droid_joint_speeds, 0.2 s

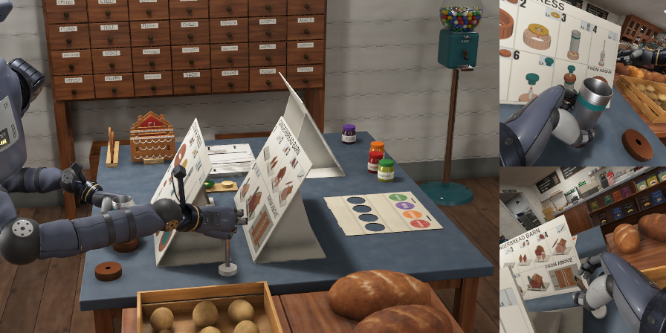R joints 54 28 -63 76 79 -24 48, 669 -4 974, 0 87 -50, 100 0 0, 34, tips 15 22 124, 24 71 125, 6 71 125, -10 40 66, -22 39 60. L joints -38 0 -3 131 30 -32 26, 370 108 879, 41 -71 -57, -90 -42 -11, 48, tips 15 -15 124, 21 -78 125, 4 -78 125, -13 -74 122, -27 -90 109. Torso joints 742. Camera 958 -1598 1731, -13 92 -36, 99 14 -1

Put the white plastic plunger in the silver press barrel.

[0.00, 0.00, 0.00, 0.00, 0.00, 0.00, 0.00, 0.64, 0.000, 0.000, 0.000, 0.000, 0.000, 0.000, 0.000, 0.000, 0.000, 0.000, 0.000, 0.000, 0.000, 0.000, 0.000, 0.00, -0.01, 0.00, 0.01, -0.01, -0.02, 0.00, 0.66, 0.001, -0.009, -0.001, -0.004, 0.009, -0.001, 0.000, 0.012, -0.002, 0.000, 0.010, -0.005, 0.000, 0.008, 0.000, 0.000]
